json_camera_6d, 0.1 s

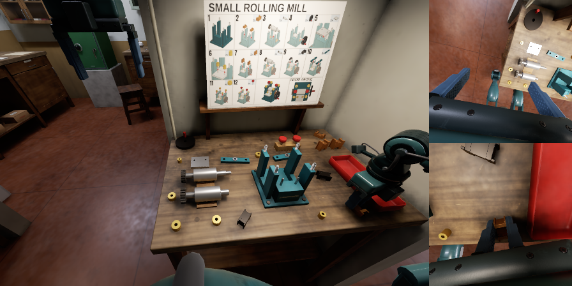R 406 172 463, -1 79 61, 96 -16 22, 21. L -225 -155 349, 0 79 62, 99 -7 10, 110. Base. Camera 441, 0 -79 -61
{"right": {"position": [0.406, 0.172, 0.463], "rotation": [-0.270, -0.589, 0.762, 0.963, -0.161, 0.217], "gripper": 0.021}, "left": {"position": [-0.225, -0.155, 0.349], "rotation": [-0.120, -0.611, 0.782, 0.993, -0.073, 0.095], "gripper": 0.110}, "base": [0.000, 0.000, 0.000]}

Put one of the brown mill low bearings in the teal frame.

{"right": {"position": [0.406, 0.171, 0.461], "rotation": [-0.271, -0.589, 0.761, 0.963, -0.161, 0.217], "gripper": 0.000}, "left": {"position": [-0.225, -0.155, 0.349], "rotation": [-0.120, -0.611, 0.782, 0.993, -0.073, 0.095], "gripper": 0.110}, "base": [0.000, 0.000, 0.000]}
